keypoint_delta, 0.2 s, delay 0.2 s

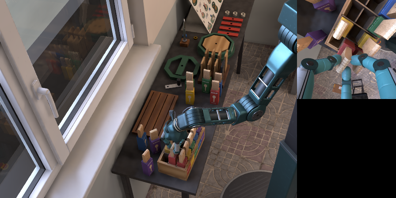R -10 1338 951, -8 100 2, 92 8 -38, 18, tips 0 -19 152, 14 8 151, -13 8 151. Base. Camera 1527, -7 73 68, 100 9 0

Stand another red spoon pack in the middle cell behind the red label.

R500525499513502495486499506t500517491i498490497m506488495 B500500500
